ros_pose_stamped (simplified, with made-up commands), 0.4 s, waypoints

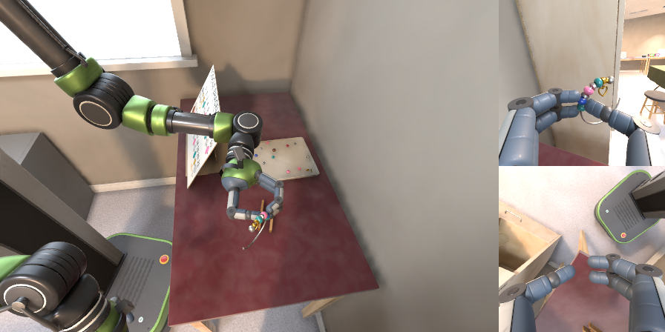R 391 -187 145, 0 1 -100, -82 57 0, 16, tips 0 -17 130, 12 16 130, -12 16 130. L 636 17 333, 59 -80 0, -79 -59 -17, 5, tips 0 12 128, 12 -11 130, -12 -10 130. Base. Camera 625 -191 732, -8 63 -77, 99 16 2
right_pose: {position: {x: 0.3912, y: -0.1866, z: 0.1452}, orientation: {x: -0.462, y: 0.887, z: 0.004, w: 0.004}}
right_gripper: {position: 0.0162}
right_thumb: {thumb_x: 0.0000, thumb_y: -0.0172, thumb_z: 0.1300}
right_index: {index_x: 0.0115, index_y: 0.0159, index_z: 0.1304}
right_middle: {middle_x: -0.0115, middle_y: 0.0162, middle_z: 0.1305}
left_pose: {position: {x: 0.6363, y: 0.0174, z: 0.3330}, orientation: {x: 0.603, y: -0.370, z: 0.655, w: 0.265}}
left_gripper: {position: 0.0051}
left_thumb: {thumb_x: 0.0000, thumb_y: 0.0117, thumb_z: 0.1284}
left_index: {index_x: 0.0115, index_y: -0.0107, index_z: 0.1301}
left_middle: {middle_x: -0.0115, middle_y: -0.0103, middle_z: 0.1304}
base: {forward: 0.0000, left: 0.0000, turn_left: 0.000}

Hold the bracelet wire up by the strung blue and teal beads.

right_pose: {position: {x: 0.3941, y: -0.1804, z: 0.1455}, orientation: {x: -0.462, y: 0.887, z: 0.001, w: 0.001}}
right_gripper: {position: 0.0156}
right_thumb: {thumb_x: 0.0000, thumb_y: -0.0172, thumb_z: 0.1301}
right_index: {index_x: 0.0115, index_y: 0.0158, index_z: 0.1305}
right_middle: {middle_x: -0.0115, middle_y: 0.0162, middle_z: 0.1302}
left_pose: {position: {x: 0.6397, y: 0.0251, z: 0.3311}, orientation: {x: 0.603, y: -0.368, z: 0.656, w: 0.267}}
left_gripper: {position: 0.0000}
left_thumb: {thumb_x: 0.0000, thumb_y: 0.0077, thumb_z: 0.1265}
left_index: {index_x: 0.0115, index_y: -0.0068, index_z: 0.1281}
left_middle: {middle_x: -0.0115, middle_y: -0.0057, middle_z: 0.1282}
base: {forward: 0.0278, left: 0.0721, turn_left: 0.191}
